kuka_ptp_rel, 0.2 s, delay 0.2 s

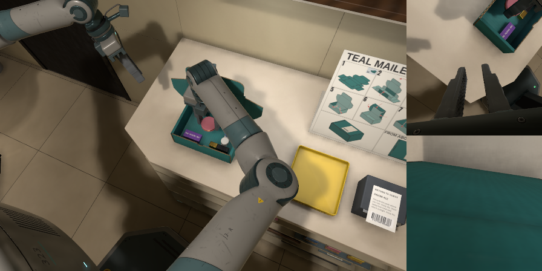R joints 67 7 -80 76 66 -91 54, 628 45 68, 0 0 -100, 22 -97 0, 55. L joints 68 59 -66 110 91 -81 21, 578 280 218, 8 -34 -94, -46 -85 27, 26. Torso joints 833. Base. Camera 282 -291 934, 31 33 -89, 61 -79 -9

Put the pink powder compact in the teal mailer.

R: PTP_REL {A1 -0.58, A2 -0.06, A3 -0.21, A4 -0.56, A5 -0.46, A6 0.65, A7 -0.32}
R: GRIP(51.1)
